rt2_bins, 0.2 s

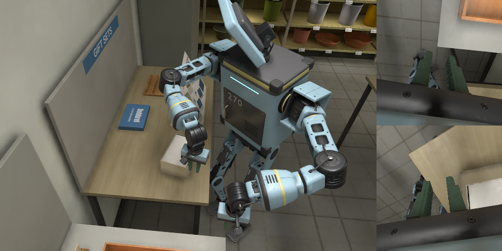R 432 56 179, 0 0 -100, 51 -86 0, 24. L 494 346 157, 0 0 -100, 63 -78 0, 24. Base. Camera 972 650 1162, -48 -57 -67, -78 63 2

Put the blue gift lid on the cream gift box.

0 128 128 128 128 128 128 200 128 128 128 128 128 128 200 128 127 127
